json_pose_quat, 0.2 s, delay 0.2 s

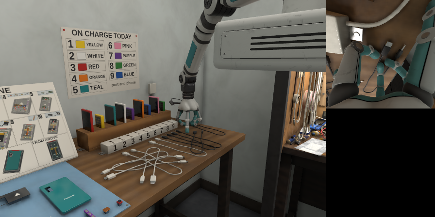R 604 -349 1, -1 -7 -100, -66 -75 5, 20, tips 0 -18 133, 113 -36 129, 11 15 133, -11 14 132, -113 -36 129. Base. Camera -32 560 354, 65 -72 -23, -74 -67 -1
{"arm": {"position": [0.604, -0.349, 0.001], "rotation": [0.032, 0.936, -0.350, 0.009], "gripper": 0.020, "thumb": [0.000, -0.018, 0.133], "index": [0.113, -0.036, 0.129], "middle": [0.011, 0.015, 0.133], "ring": [-0.011, 0.014, 0.132], "little": [-0.113, -0.036, 0.129]}, "base": [0.000, 0.000, 0.000]}

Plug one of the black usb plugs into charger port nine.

{"arm": {"position": [0.604, -0.349, -0.003], "rotation": [0.033, 0.936, -0.350, 0.011], "gripper": 0.016, "thumb": [0.000, -0.013, 0.132], "index": [0.112, -0.036, 0.129], "middle": [0.008, 0.011, 0.133], "ring": [-0.011, 0.015, 0.133], "little": [-0.112, -0.036, 0.129]}}
